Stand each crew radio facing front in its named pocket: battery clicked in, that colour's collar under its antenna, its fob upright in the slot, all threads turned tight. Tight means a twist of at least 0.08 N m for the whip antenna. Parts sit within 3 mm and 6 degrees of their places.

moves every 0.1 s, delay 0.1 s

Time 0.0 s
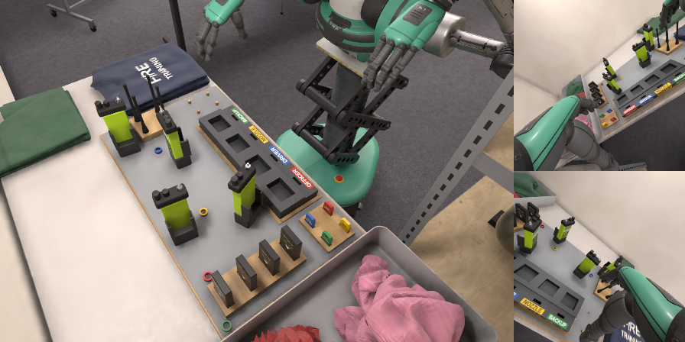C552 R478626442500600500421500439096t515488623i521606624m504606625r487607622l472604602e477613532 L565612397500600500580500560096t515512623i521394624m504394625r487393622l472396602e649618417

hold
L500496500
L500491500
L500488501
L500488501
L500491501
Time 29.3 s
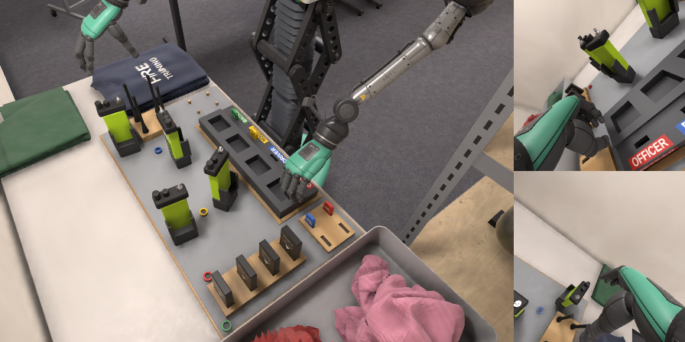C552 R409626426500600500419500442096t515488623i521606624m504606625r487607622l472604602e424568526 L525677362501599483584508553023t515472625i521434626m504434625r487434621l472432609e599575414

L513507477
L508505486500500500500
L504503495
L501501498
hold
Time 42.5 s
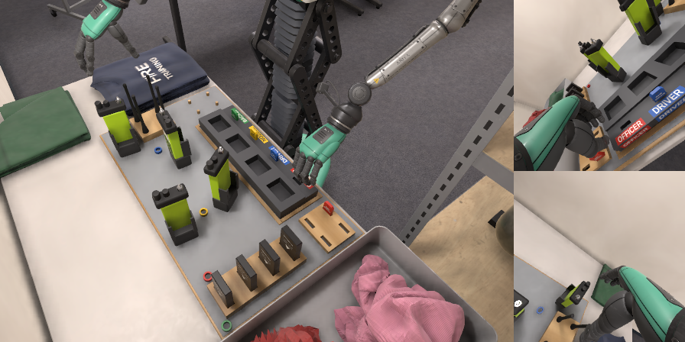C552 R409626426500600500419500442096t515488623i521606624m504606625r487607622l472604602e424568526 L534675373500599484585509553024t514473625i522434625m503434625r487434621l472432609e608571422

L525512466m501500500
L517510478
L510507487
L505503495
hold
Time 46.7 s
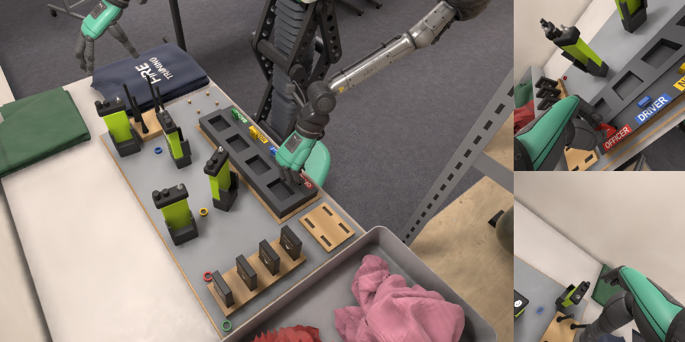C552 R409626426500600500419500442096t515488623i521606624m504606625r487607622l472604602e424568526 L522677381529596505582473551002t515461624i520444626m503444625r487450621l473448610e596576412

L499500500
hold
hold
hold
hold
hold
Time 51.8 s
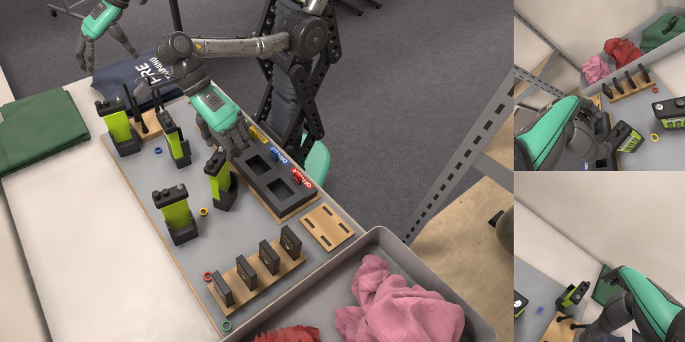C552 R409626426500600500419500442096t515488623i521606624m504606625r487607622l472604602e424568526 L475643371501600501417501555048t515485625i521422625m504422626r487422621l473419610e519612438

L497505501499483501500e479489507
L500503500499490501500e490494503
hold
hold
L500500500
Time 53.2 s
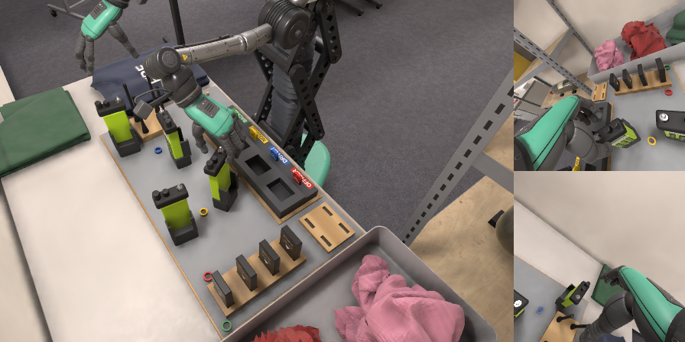C552 R409626426500600500419500442096t515488623i521606624m504606625r487607622l472604602e424568526 L474649372500600500409500540043t515482625i521424625m504425626r487424621l473421610e513609440

L500518500t500495500i500504500m500506500r500505500l500503500
L500512500t500495500i500504500m500506500r500505500l500503500
L500506500t500496500i500504500m500506500r500505500l500503500
Lt500500499i500504500m500506500r500505500l500503500
Li501504500m500501499r500505500l500504500
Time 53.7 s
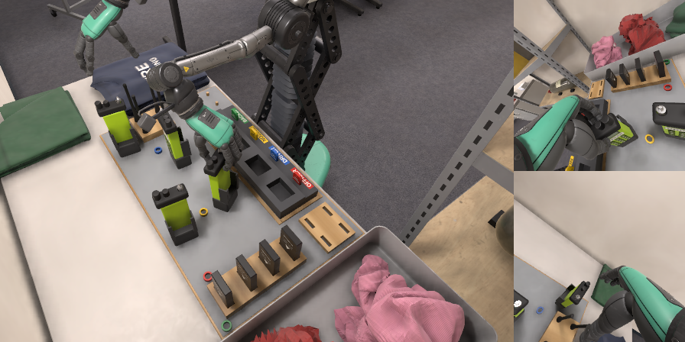C552 R409626426500600500419500442096t515488623i521606624m504606625r487607622l472604602e424568526 L474655372500600500408500540031t515477625i520431625m504433626r487432621l473425610e513610441

Lt500501500i501504500m500500499r500505500l500504500
Li500504500r500505500l500504500
L500500500t500496500i500501500m500501500r501500500l500506500
Lt501484496i499506498m500504499r500501500l500507500
Lt502473492i499511496m500507498r500502499
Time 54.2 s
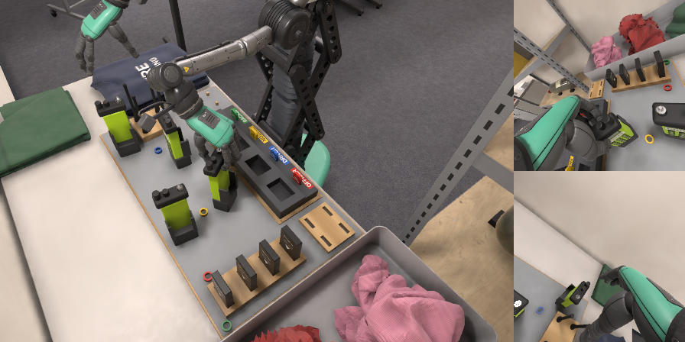C552 R409626426500600500419500442096t515488623i521606624m504606625r487607622l472604602e424568526 L474655372500600500409500540029t516477624i521433625m504434625r488435622l472434610e513610441

Lt502473491i499514495m500508497r500504499
L500499500t501473491i500516495m500509497
L501493500500501500500l500501500
L501487500501504500500e506503498
L504484499501515500500r500504499
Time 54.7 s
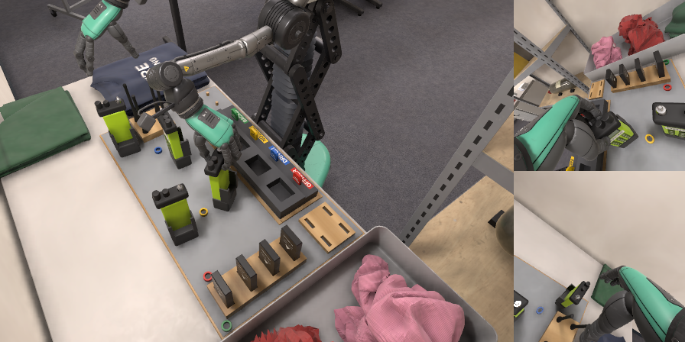C552 R409626426500600500419500442096t515488623i521606624m504606625r487607622l472604602e424568526 L474653372500600500410500543027t516475624i521433625m503434625r487436622l472437610e514610440

L508483499501528501500
L514483499501537501500
L520483499502542501500
L525483499502544500500e556519501
L529483499502545500500e564513495
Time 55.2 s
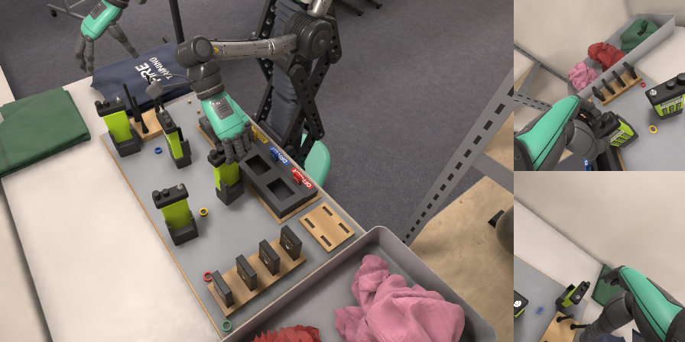C552 R409626426500600500419500442096t515488623i521606624m504606625r487607622l472604602e424568526 L481646372501600504453497588027t516475624i521433625m503434625r487436622l472437610e534621443

L534485500502545499500e568508494
L539487502502545499500e569503498
L541491504501544499500t500474491r501505499e568497502
L540494505501544499500
L535498505501543498500
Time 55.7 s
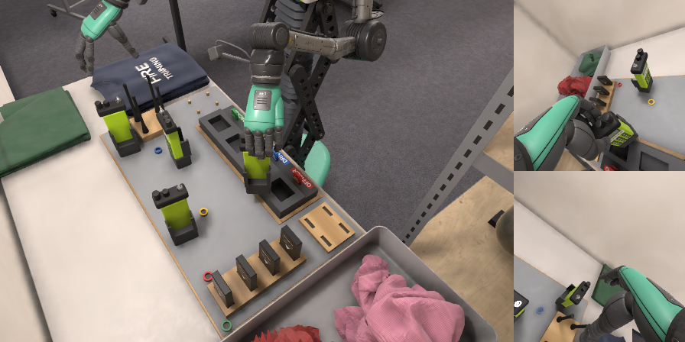C552 R409626426500600500419500442096t515488623i521606624m504606625r487607622l472604602e424568526 L501642373507600504530494595027t516475624i521433625m503434625r488436622l472437610e569621443

L530501505501541498500
L521503503500536498500
L514504502500529499500
L507503501500520499500t499474491m501508497r500505498
L503502501501512500500
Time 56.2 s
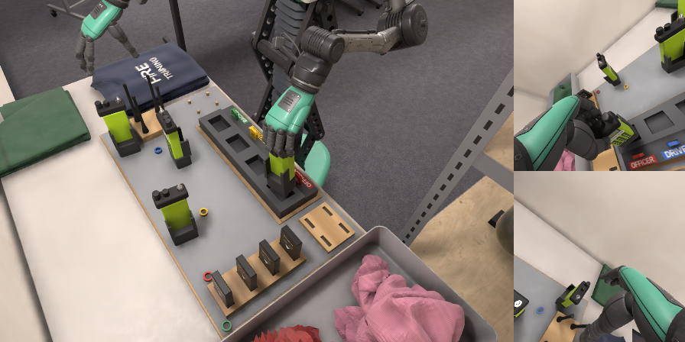C552 R409626426500600500419500442096t515488623i521606624m504606625r487607622l472604602e424568526 L511644375511599500578492562027t516475624i521433625m504434625r488436622l472437610e587614443

L501500500500506500500
L501499500500502500500
hold
hold
hold
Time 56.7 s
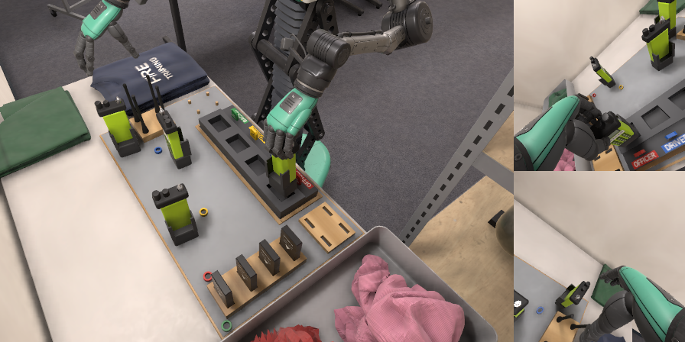C552 R409626426500600500419500442096t515488623i521606624m504606625r487607622l472604602e424568526 L512644375511599499581492558027t516475624i521434625m504434625r487436622l472437610e588613443

hold
hold
L499500501500502499500
L497501500501507499500
L496503499501509499500
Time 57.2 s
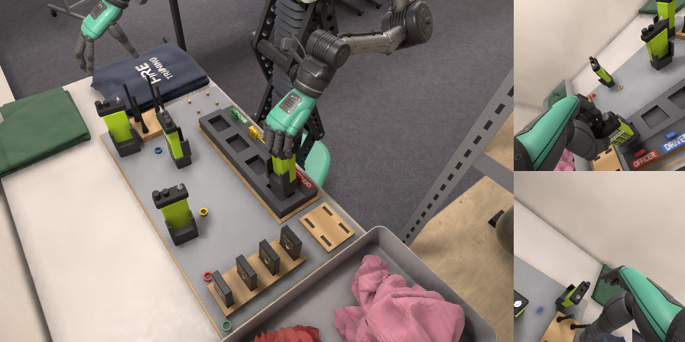C552 R409626426500600500419500442096t515488623i521606624m504606625r487607622l472604602e424568526 L511645375512599499583490555027t516475624i521434625m504434625r487436622l472437610e588613442

L498503499500506500500t498474491
L499503501
L499502502500500500500
L497500503
L496499502
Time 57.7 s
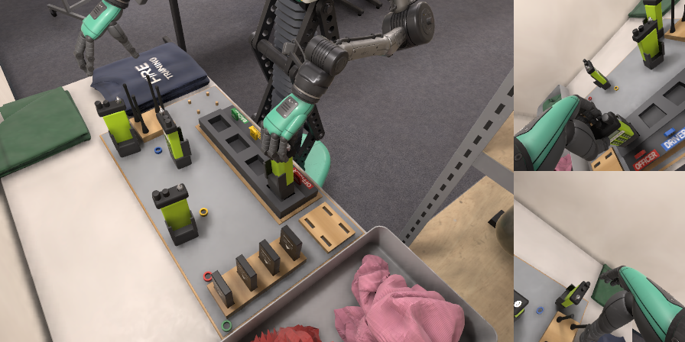C552 R409626426500600500419500442096t515488623i521606624m504606625r487607622l472604602e424568526 L510647375512599499586490550027t515475624i521434625m504434625r487436622l472437610e588613441

L496499501
L499500500500500502500
L503501499500500503500
L505503500500500503500
L505503500500500503500
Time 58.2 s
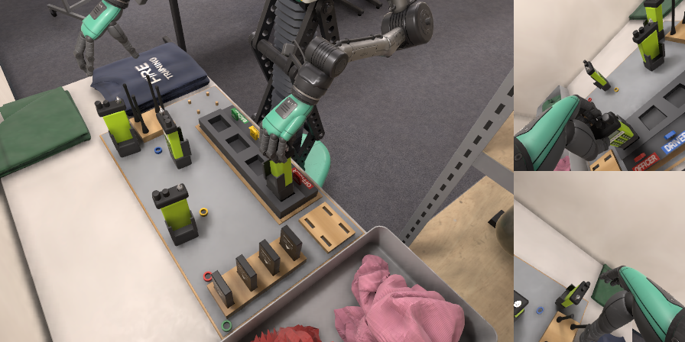C552 R409626426500600500419500442096t515488623i521606624m504606625r487607622l472604602e424568526 L510648375509600499586493550027t515475624i521434625m504434625r487436622l472437610e588613442

L505502500500500503500
L504502500
L504503500500500502500
L505503499500500502500
L505503499500500502500
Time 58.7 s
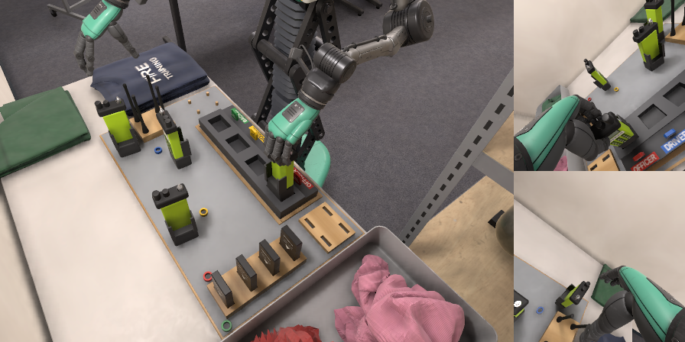C552 R409626426500600500419500442096t515488623i521606624m504606625r487607622l472604602e424568526 L512650375505600499586496550027t515475624i521434625m504434625r487436622l472437610e589613445

L504503500500500502500
L504504501500500502500
L504504500500500502500
L503503500
L502503500500500501500
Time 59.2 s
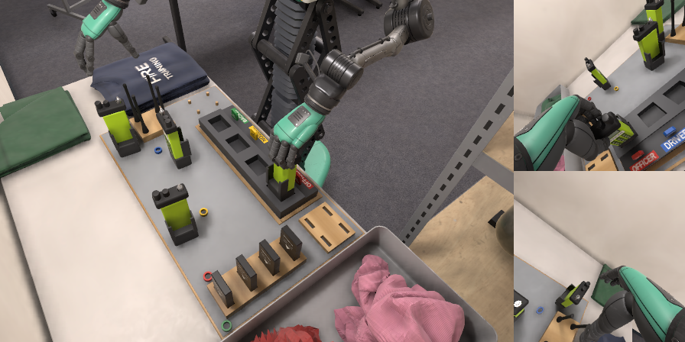C552 R409626426500600500419500442096t515488623i521606624m504606625r487607622l472604602e424568526 L514652375502600499586499550027t515476624i521434625m504434625r487436622l472437610e590613448

hold
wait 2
L500499501t499478494i499512497m500506498r501504499
Lt500492498i500504499m500503499r500502499
Lt500501500i500499500m500499500r500499500
Lt500501500l500498500
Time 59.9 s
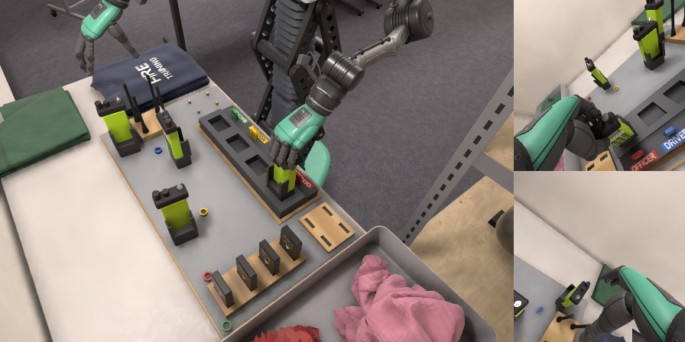C552 R409626426500600500419500442096t515488623i521606624m504606625r487607622l472604602e424568526 L514653375501600499586499550029t515477624i521433625m504434625r487435622l472437610e590614448

Lt500501500i500498500m500498500r500498500l500497500
L500498501t500502500i500498500m500498500r500497500l500497500
L500493501t500504500i500495500m500494500r500494500l500494500
L500487500t500506500i500492500m500491500r500489500l500488500
L500479500l500487500
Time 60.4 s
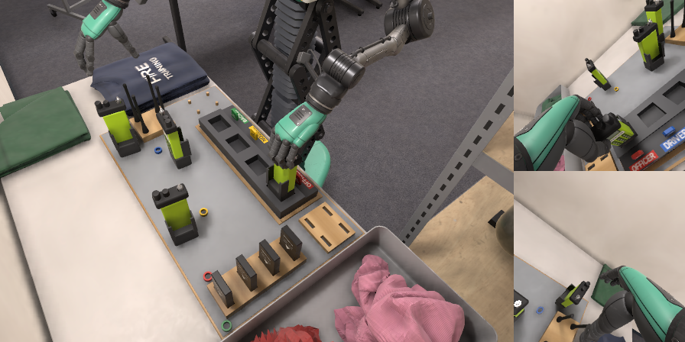C552 R409626426500600500419500442096t515488623i521606624m504606625r487607622l472604602e424568526 L514650375501600499586499551040t515482624i521427625m504427625r487428622l472429610e591613448

L499472500
L494468500
L488467500
L488468499
L493472500t500499500
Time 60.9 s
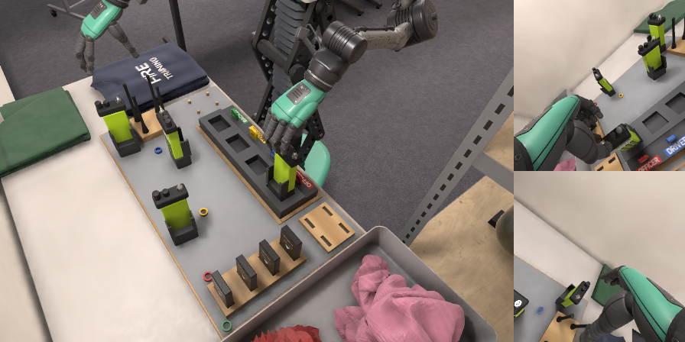C552 R409626426500600500419500442096t515488623i521606624m504606625r487607622l472604602e424568526 L511635375501600499586499550047t515484624i521423625m504423625r487422622l472420610e590611441

L504484500
L513496501
L513506501
L507509500
L502507500
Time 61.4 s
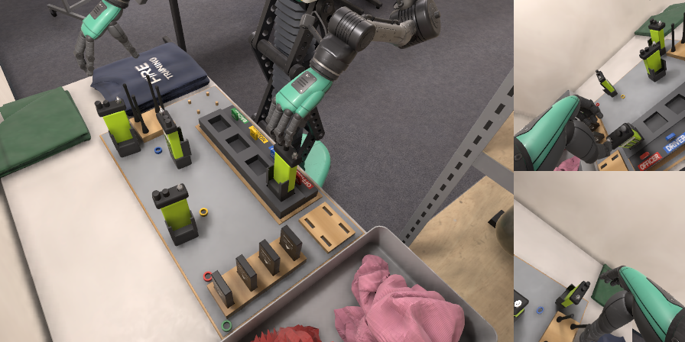C552 R409626426500600500419500442096t515488623i521606624m504606625r487607622l472604602e424568526 L514633375501600499586499551046t515483624i521423625m504423625r487422622l472420610e591611442

hold
hold
hold
hold
R500499500 L501499500
R500499500e499503501 L500499500e500505498
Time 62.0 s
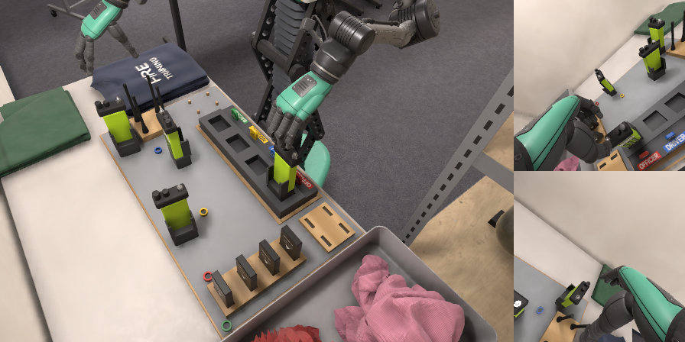C552 R409626426500600500419500442096t515488623i521606624m504606625r487607622l472604602e424568526 L514633375501600499586499550046t515483624i521423625m504423625r487422622l472420610e591611442

R500499500e498506501 L500499500e499509495
Re498509501 Le499513494
Re497509501 Le499514492
R500498500e497510501 L499497500e499515491
R500498500e497512501 Le498517490
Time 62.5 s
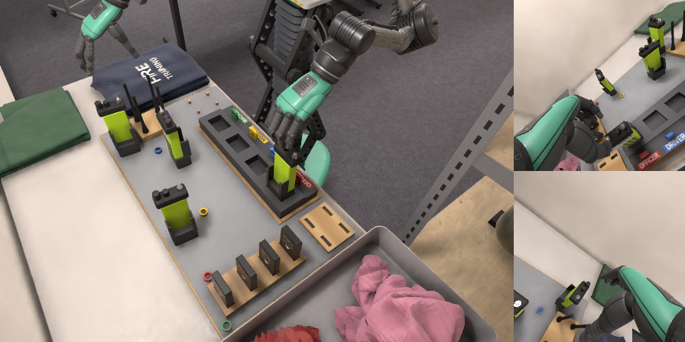C552 R409626426500600499419500442096t515488623i521606624m504606625r487607622l472604602e423572527 L514633375501600499586499551046t515483624i521423625m504423625r487422622l472420610e591617440

Re497512500 L500498500e498517489
Re496512500 L500499501e498517489
Re497512500 Le498516489
R500499500e497511500 Le498514490
Re498508500 L500500500e498511492
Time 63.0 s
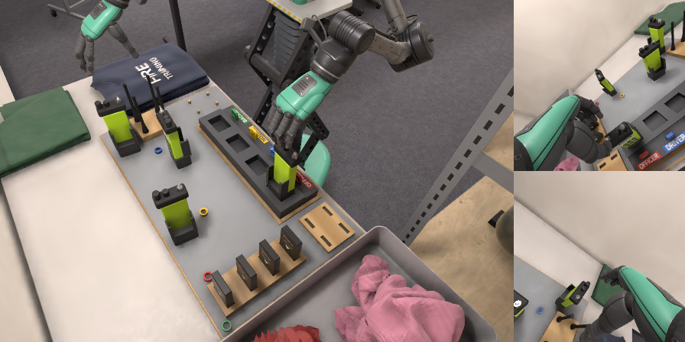C552 R409626426500600499419500442096t515488623i521606624m504606625r487607622l472604602e421578527 L514633375501600499586499551046t515483624i521423625m504423625r487422622l472420610e590625434

Re498507500 Le499509494
R500500500
hold
hold
hold
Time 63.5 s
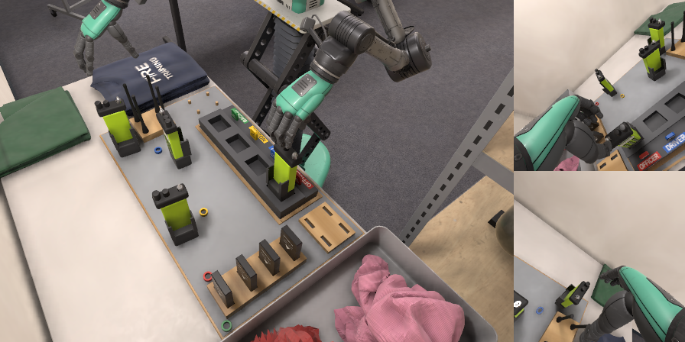C552 R409626426500600499419500442096t515488623i521606624m504606625r487607622l472604602e420580527 L514633375501600499586499551046t515483624i521423625m504423625r487422622l472420610e590627432

hold
hold
R500500500 L494502498500498500500t500501500i500499500m500499500r500499500l500499500
L486503495500495500500
L474503491500487500500m500499500
